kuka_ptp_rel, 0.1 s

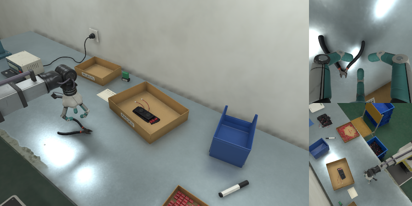R joints 4 69 73 0 -90 -1, 632 -44 784, 0 0 -100, 100 -6 0, 40, tips 0 -28 133, 24 14 133, -24 14 132. Torso joints 550. Camera 175 -826 1546, 64 44 -62, 59 -81 3

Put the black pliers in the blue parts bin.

GRIP(39.8)
SET_torso({t1 -10.0})
